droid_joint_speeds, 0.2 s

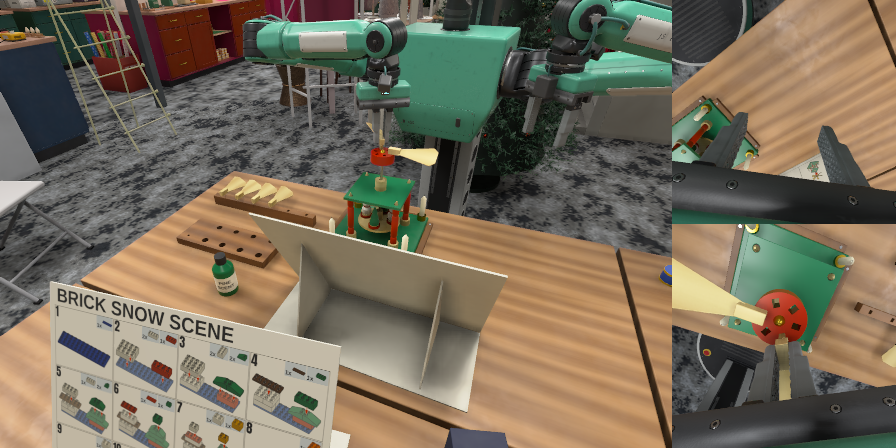R joints 105 22 -86 107 -74 95 49, 483 -15 268, 1 1 -100, 61 -80 0, 11. L joints 123 68 -95 126 115 -103 23, 411 311 312, 0 0 -100, 61 80 0, 70. Torso joints 520. Base. Camera 1243 337 606, -69 -44 -57, -52 85 -3

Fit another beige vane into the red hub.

[-0.06, 0.01, -0.05, 0.03, -0.08, -0.05, 0.00, 1.00, 0.00, 0.00, 0.00, 0.00, 0.00, 0.00, 0.00, 0.36, 0.000, 0.000, 0.000, 0.00]
